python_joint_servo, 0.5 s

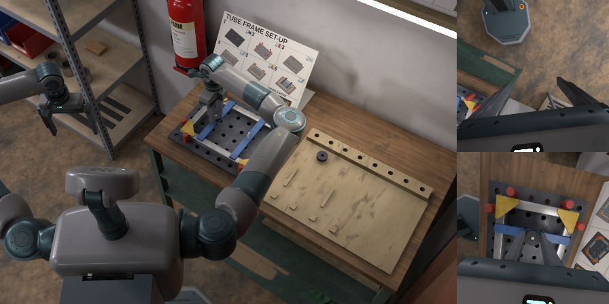R joints 85 35 -83 84 -95 93 -8, 689 -230 94, 0 0 -100, 84 -55 0, 40. L joints 115 47 -102 116 -72 89 -113, 525 238 237, 0 0 -100, 0 100 0, 128. Torso joints 710. Base. Camera -451 -288 1510, 57 1 -82, -2 -100 -2
right.servo_j([1.483, 0.618, -1.450, 1.473, -1.651, 1.631, -0.144])
right.gripper.move(0.040)
left.servo_j([2.011, 0.828, -1.777, 2.023, -1.255, 1.554, -1.980])
left.gripper.move(0.128)
torso.move(0.710)
base.move(0.000, 0.000, 0.000)

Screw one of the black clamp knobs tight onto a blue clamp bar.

right.servo_j([1.474, 0.623, -1.428, 1.482, -1.658, 1.646, 1.100])
right.gripper.move(0.030)
left.servo_j([2.017, 0.828, -1.774, 2.021, -1.249, 1.559, -1.980])
torso.move(0.708)
